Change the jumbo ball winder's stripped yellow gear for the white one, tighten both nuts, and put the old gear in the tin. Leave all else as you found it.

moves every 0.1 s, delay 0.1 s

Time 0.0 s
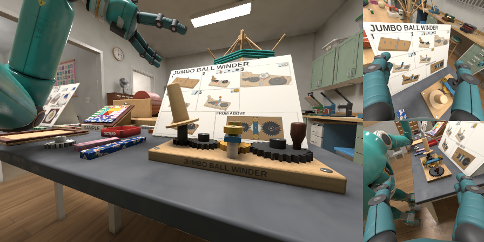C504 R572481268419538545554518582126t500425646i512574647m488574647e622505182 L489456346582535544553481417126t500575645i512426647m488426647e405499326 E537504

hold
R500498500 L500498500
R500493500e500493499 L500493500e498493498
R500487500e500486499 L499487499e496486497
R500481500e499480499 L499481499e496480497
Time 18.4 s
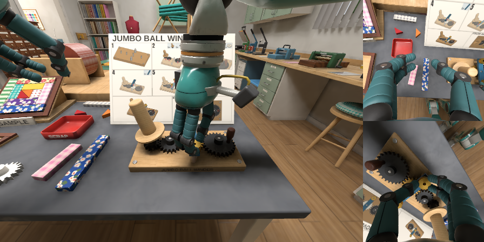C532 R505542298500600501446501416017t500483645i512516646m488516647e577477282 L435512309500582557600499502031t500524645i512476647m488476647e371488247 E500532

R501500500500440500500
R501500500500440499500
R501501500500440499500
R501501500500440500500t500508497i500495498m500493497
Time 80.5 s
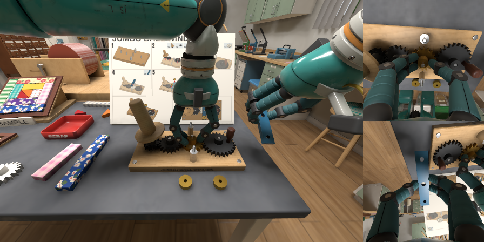C532 R542531307492582556400491498017t500483645i512517647m488517646e618480255 L504551308500600499600500501019t500518645i512482647m488482647e434486284 E500532

Lt500501500i500505500m500505500
Lt500501500i500503500m500505500
Lt500496499i500502499m500502499
Lt500490497i500504498m500503498
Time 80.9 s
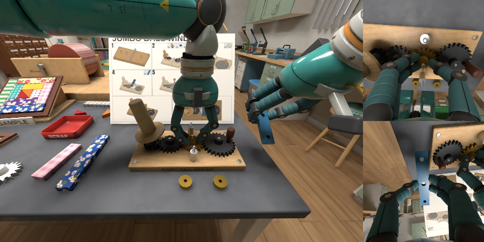C532 R542531307492582556400491498017t500483645i512517647m488517646e618480255 L504550308500600499600500501015t500518646i512486647m488487647e433486284 E500532

L501497500t500485495i500508497m500507497
L500492500t500489496i500506498m500506498
L500487500
L499482500t500491496m500507497
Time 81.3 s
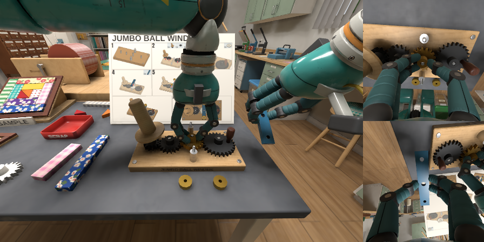C532 R542531307492582556400491498017t500483645i512517647m488517646e618480255 L504548308500600499600500501012t500515646i512486647m488486647e433485284 E500532

L499473500i500507497
L498464500502500500500
L496456500507500499500
L493452499511500498500
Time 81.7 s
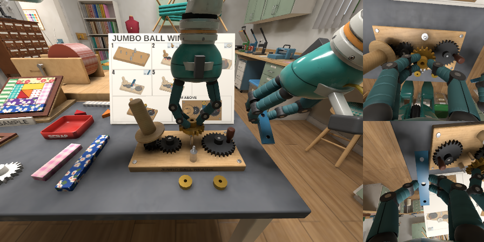C532 R542531307492582556400491498017t500483645i512517647m488517646e618480255 L503535308500600502600500501011t500515645i512487646m488487646e432479285 E500532

L487454501515500497500
Ri500487495 L481459502517500497500
L476467504517500497500
L471473505517500497500t500490496m500508497e464490491
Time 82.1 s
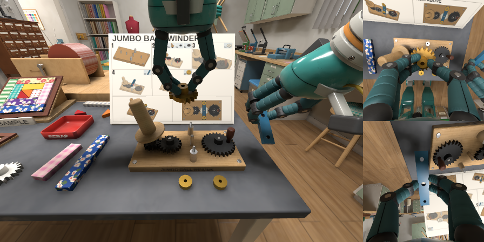C532 R542531307492582556400491498017t500483645i512517647m488517646e618480255 L497516310504597525600495500011t500515645i512487646m488487646e422468285 E500532

L463481507517500497500t500489496
L456487509517500498500
L452497511512500498500i500508498m500509497
L450503511507500499500
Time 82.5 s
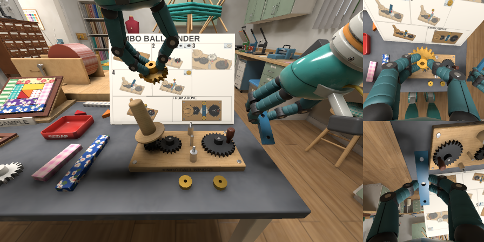C532 R542531307492582556400491498017t500483645i512516647m488517646e618480255 L480509314508587548600491499011t500515645i512487646m488486646e404465279 E500532

L450509512504500500500
L450513512
L451517513499500500500
L453519513497500500500
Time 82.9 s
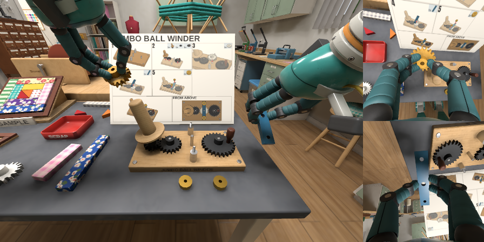C532 R542531307492582556400491498017t500483645i512516647m488517646e618480255 L459513319509585552600491498011t500515645i512487647m488487646e384466267 E500532

L454521513493500501500t500489495i500508496
L455522512489500502500
L459522512485500503500t500488495
L463522511483500503500i500509497m500510496
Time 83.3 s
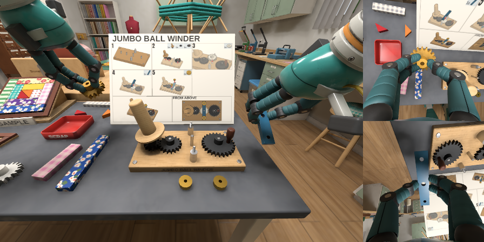C532 R542531307492582556400491498017t500483645i512516647m488517646e618480255 L439523324507591541600492499011t500514645i512487646m488487646e374467257 E500532

L465521511482500503500
L466522511482500504500
L465523511482500504500
L465525511484500503500
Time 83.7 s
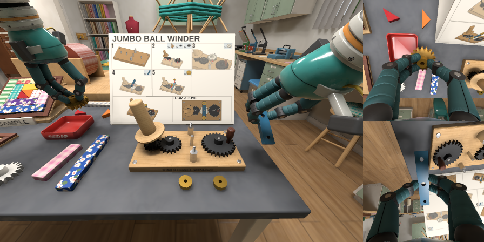C532 R542531307492582556400492498017t500483645i512516647m488517646e618480255 L423533328503599516600497500011t500514645i512487646m488487646e376468259 E500532

L469523509488499502500
L475520507493500502500
L482515505497500501500
Rt500512496m500490496 L489511503499500501500
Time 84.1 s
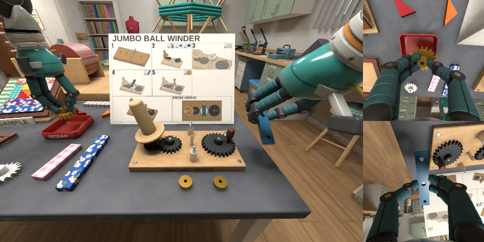C532 R542531307492582556400492498017t500483645i512516647m488517646e618480255 L411542331500600500600500501011t500514645i512487646m488487646e381472263 E500532

L494506502
hold
L500500500
hold
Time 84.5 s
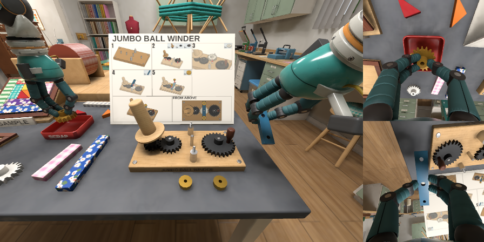C532 R542531307492582556400491498017t500482646i512516646m488516646e618480255 L409545332500600499600500501011t500514645i512487646m488487646e382474264 E500532

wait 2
L501506500
L501512500
L500516500
L500515501
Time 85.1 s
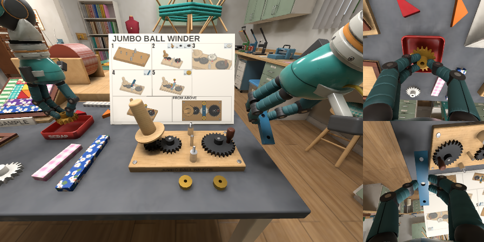C532 R542531307492582556400491498017t500482646i512516646m488516646e618480255 L409547332500600499600500501011t500514645i512487646m488487646e382475264 E500532

L500513500
L500510500
L500507500
L500505500t500491496i500507497m500508497
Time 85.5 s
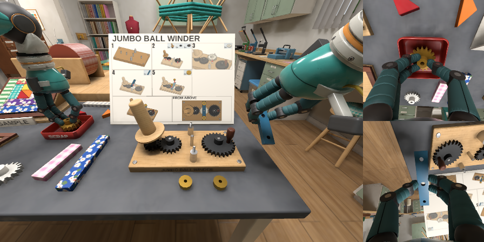C532 R542531307492582556400491498017t500482646i512516646m488516646e618480255 L409553332500600499600500501011t500514645i512487646m488487646e383478264 E500532

Lt500497499i500502499m500503499
Lt500501500i500499500m500499500
Lt500502500i500498500m500498500
Lt500503500i500497500m500497500
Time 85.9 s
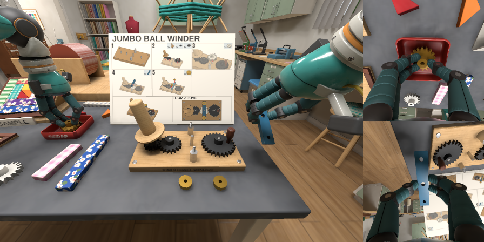C532 R542531307492582556400491498017t500482646i512516646m488516646e618480255 L409554332500600499600500501013t500516646i512486646m488486647e383478264 E500532

Lt500504500i500496500m500496500
Lt500507500i500492500m500492500
Li500494500m500494500
hold
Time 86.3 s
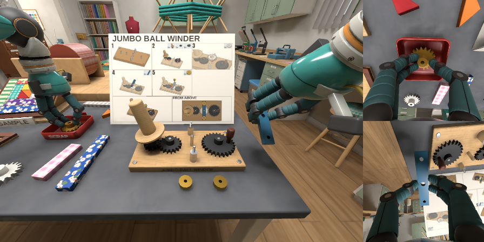C532 R542531307492582556400491498017t500482646i512516646m488516646e618480255 L409554332500600499600500501022t500521646i512481647m488481647e383478264 E500532

Lt500501500
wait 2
L500496500t500501500i500499500m500499500
L500492500
L500487498
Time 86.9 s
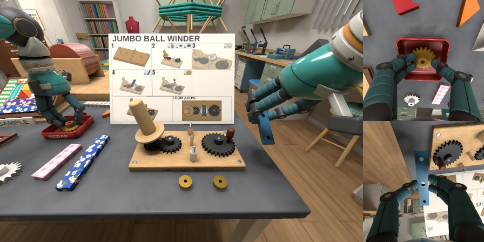C532 R542531307492582556400491498017t500482646i512516646m488516646e618480255 L409553332500600499600501501030t500524646i512477647m488477647e383478264 E500532

L499485495501500500500
Rt500513495i500488496m500492497 L497488484506500501500
L494492471511500503500
L493496463514500505500
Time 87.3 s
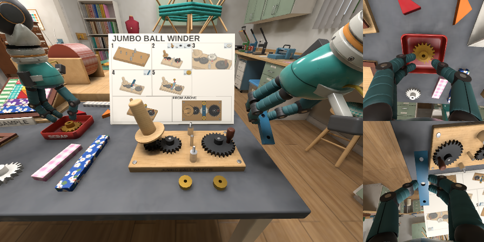C532 R542531307492582556400491498017t500482646i512516646m488516646e618480255 L408548329499600503600501501031t500525646i512477647m488477647e378475260 E500532

L493498461515500505500e470480459
L492499455510500502500
L491499450
L491500453494500498500
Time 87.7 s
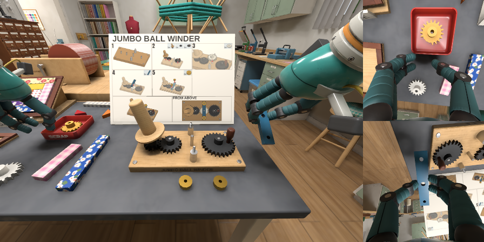C532 R542531307492582556400491498017t500482646i512516647m488516646e618480255 L405546312492597523600507502032t500525646i512477647m488476647e365467243 E500532

L492501460486500496500
L493502467484500495500
L494503473486500495500
L495504479490500497500
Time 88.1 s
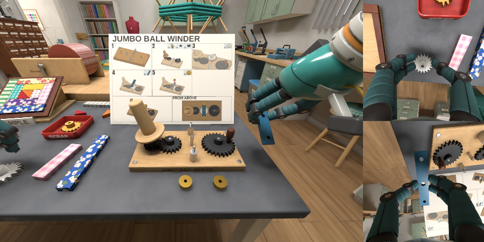C532 R542531307492582556400491498017t500482646i512516647m488516646e618480255 L401546294497600509600503502032t500525646i512477647m488476647e361461233 E500532

L496504486495500499500
L498503493
L500501498499500500500
hold
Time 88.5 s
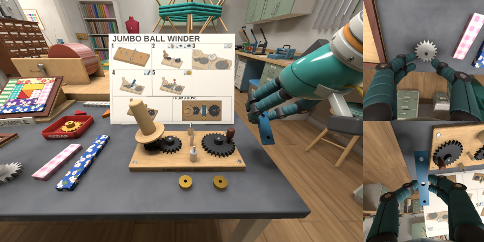C532 R542531307492582556400491498017t500482646i512516647m488516646e618480255 L400548288500600500600500501032t500525646i512477647m488476647e360460231 E500532

hold
L503506504
L505512507
L504515506
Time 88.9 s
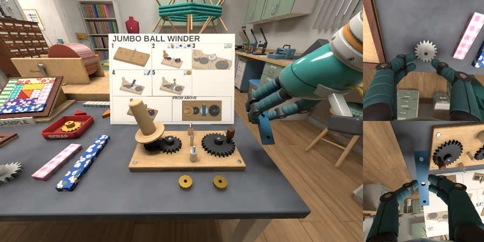C532 R542531307492582556400491498017t500482646i512516647m488516646e618480255 L400549288500600499600500501032t500525646i512477647m488476647e361461232 E500532

L502514504t500495500i500504500m500504500
L500511502i500505500m500505500
L500508500t500495500i500505500m500505500
L500504500t500495500i500505500m500505500
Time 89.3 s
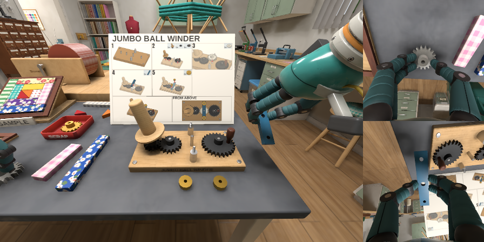C532 R542531307492582556400491498017t500482646i512516647m488516646e618480255 L401555290500600499600500501025t500522646i512479647m488479647e362465235 E500532

Lt500495500i500505500m500505500
Lt500495500i500505500m500505500
Lt500495500i500505500m500505500
Lt500498499i500502499m500501499
